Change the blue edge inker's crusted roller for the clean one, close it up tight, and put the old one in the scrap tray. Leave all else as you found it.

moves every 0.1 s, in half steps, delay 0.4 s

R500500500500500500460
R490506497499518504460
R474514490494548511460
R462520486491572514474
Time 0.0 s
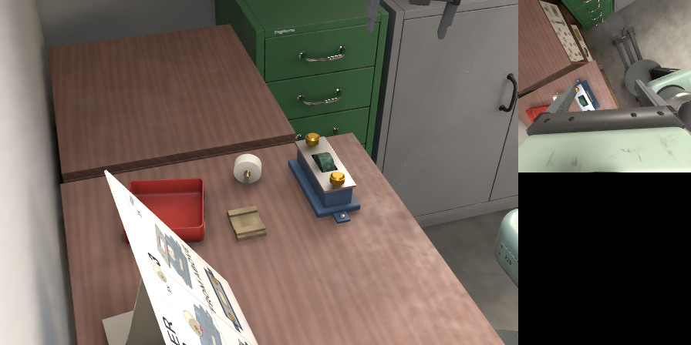C539 R561632512495597523600507493110e648573466

R457524484491586516500
R457524484490594518500
R461522485490596518500
R462520486491596516500
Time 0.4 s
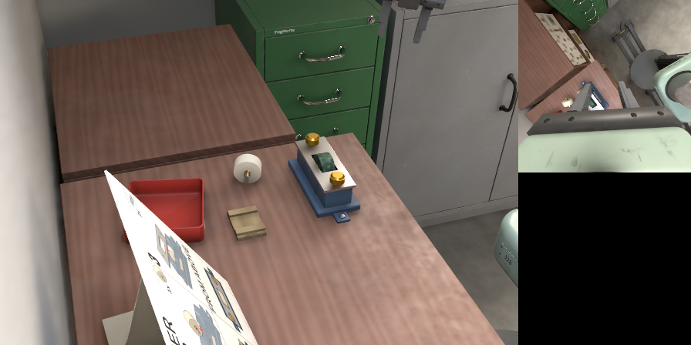C539 R557634511495598521594512469044e646572466

R461520485491596516500
R462520486491596514500
R464520487491596514500
R466522487492596512500
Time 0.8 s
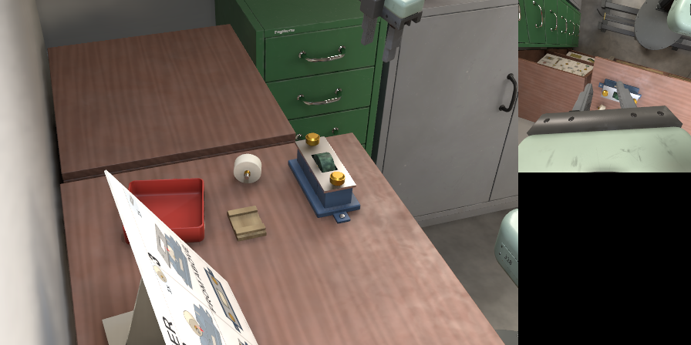C539 R548639508496598517548517414044e636572466

R468524488491596510500
R468526488491596510500
R472526489493598510500
R474528490493598508500
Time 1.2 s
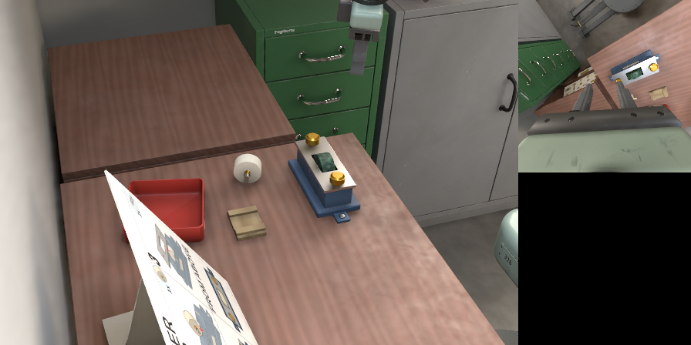C539 R540644505497599513476512404044e627572467

R474532490492596506500
R474536490492596506500
R478538491494598505500
R479542493495598503500
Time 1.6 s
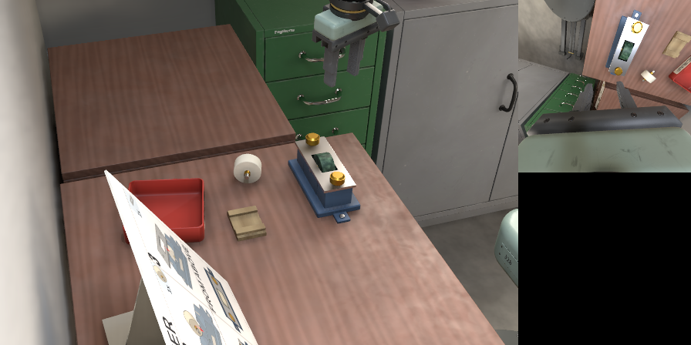C539 R533650502498600509416503445044e619573468

R481546494495598503500
R483548495495592503500
R485548493495584503500
R490534497496558501500
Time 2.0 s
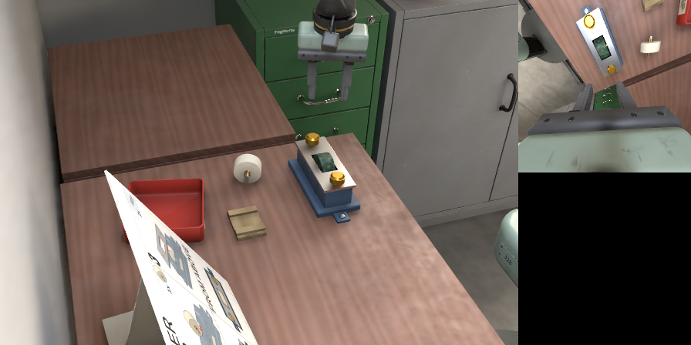C539 R528657500499600505400499508044e611575468

R496514499498524499500
R500502500500506500500
hold
hold
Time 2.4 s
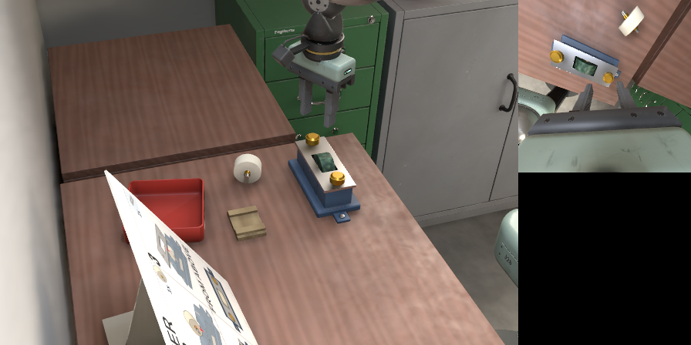C539 R524667499500600501429499570044e604577467

R499506504
R496518511
R496532513
R498546508
R499546502
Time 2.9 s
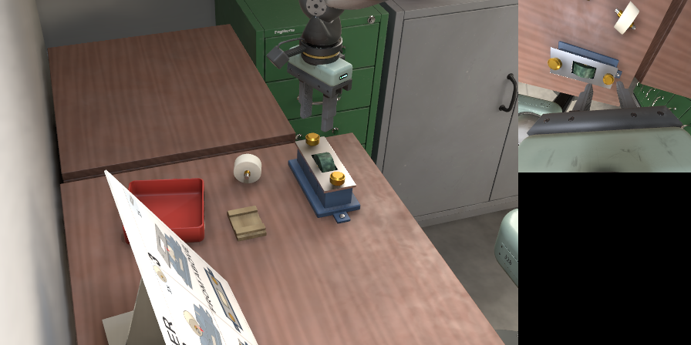C539 R524669499500600500438500578044e602578467

R500538500
R500522500
R500508500
hold
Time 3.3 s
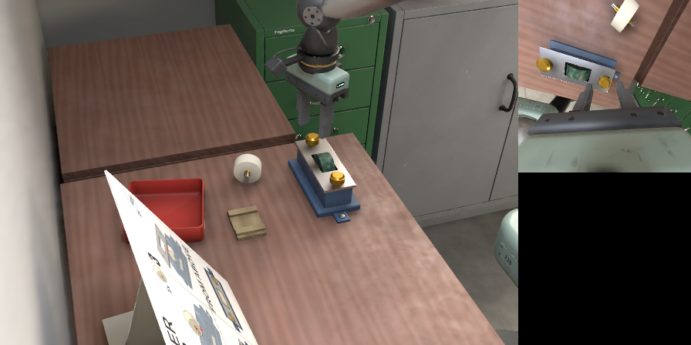C539 R523674501500600500437500578044e599579468

hold
R500500500499500502460
R500500500499500502460
R500500500500500500460
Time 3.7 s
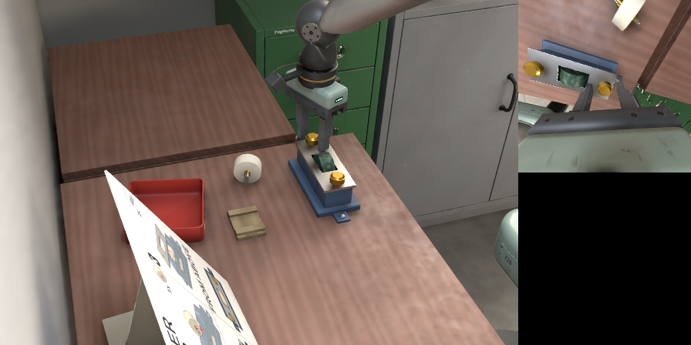C539 R523681501500600500437500578044e596580468

R501500498501500498477
hold
R501500498500472500500
R501500498500426500500
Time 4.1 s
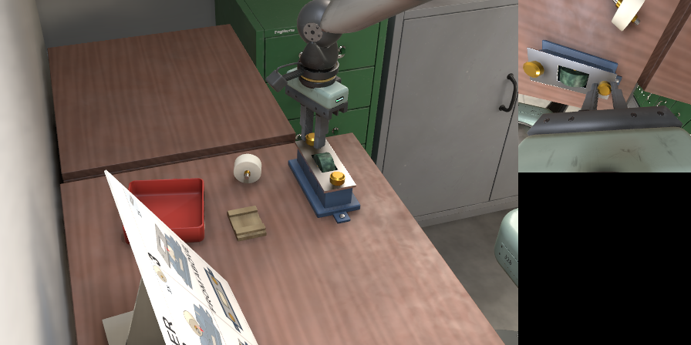C539 R523681501499600500437500578023e597580468

R501500498500400500500
R501500498500392500500
R501500498500392500500
R503500499500392500500
R503500499500392500500
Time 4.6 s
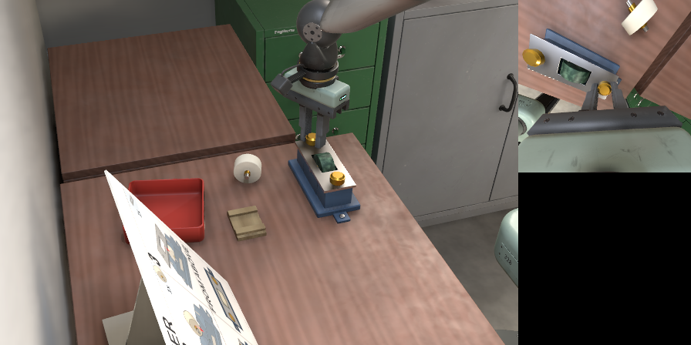C539 R523681501500600500426500567023e597580469

R503500499500392500500
R503500499500392500500
R503500499500390500500
R503500499500390500500
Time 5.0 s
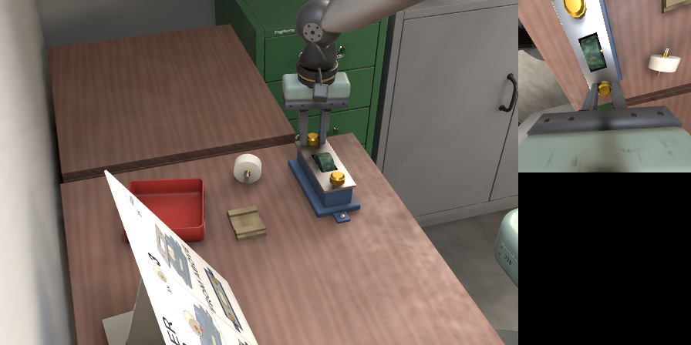C539 R523681501500600500400500492023e598580472

R504500499500392500500
R504500499500392500500
R504500499500392500500
R504500499500392500500e510500520
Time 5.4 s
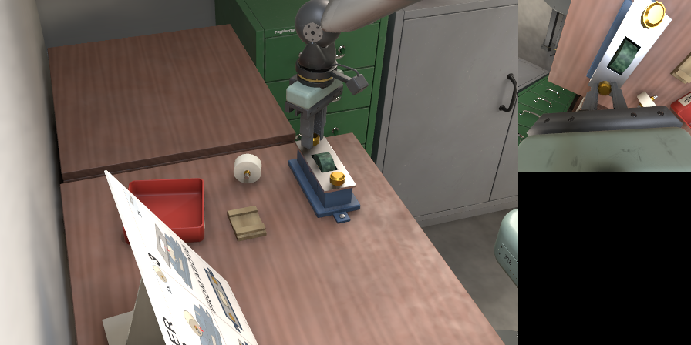C539 R523681501500600500446500416023e599580475

R504500501500392500500
R504500501500392500500
R504500501500392500500
R504500501500392500500
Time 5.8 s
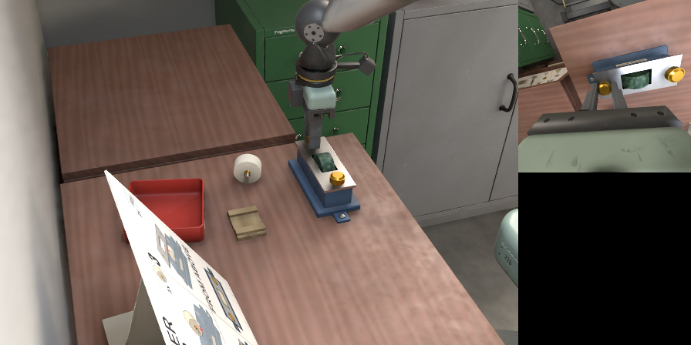C539 R523681501500600500525500403023e599580478

R504500501500392500500
R504500501500392500500
R501500503500392500500
R501500503500392500500
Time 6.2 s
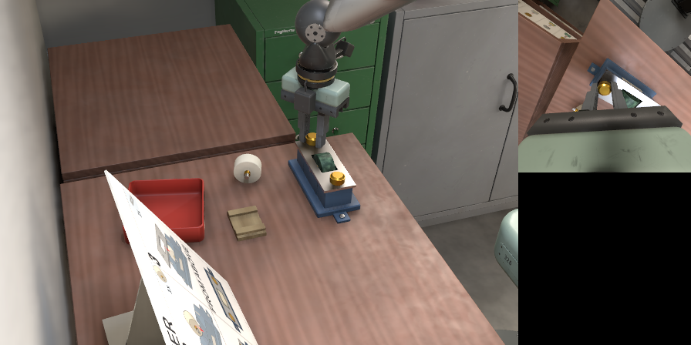C539 R523681500500600500588500452023e601580481

R501500503500392500500
R501500503500420500500
R501500503500464500500
hold
